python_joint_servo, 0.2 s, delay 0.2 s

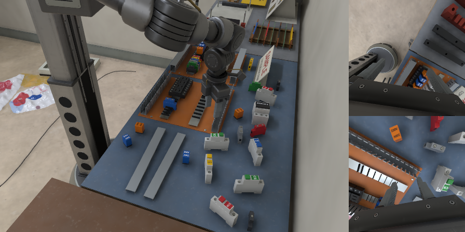R joints 76 20 -106 80 -67 -9 116, 529 -172 85, -1 0 -100, 57 -82 -1, 52. L joints 98 79 -127 129 -65 -17 -126, 300 460 172, 0 0 -100, 99 14 0, 110. Torso joints 926. Base. Camera 558 -937 712, -16 73 -66, 98 22 1
right.servo_j([1.323, 0.341, -1.848, 1.401, -1.177, -0.161, 2.022])
right.gripper.move(0.052)
left.servo_j([1.715, 1.377, -2.225, 2.255, -1.143, -0.291, -2.193])
left.gripper.move(0.110)
torso.move(0.926)
base.move(0.000, 0.000, 0.000)

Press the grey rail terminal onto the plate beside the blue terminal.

right.servo_j([1.299, 0.202, -1.814, 0.791, -1.177, 0.012, 2.054])
left.servo_j([1.714, 1.378, -2.225, 2.254, -1.142, -0.291, -2.196])
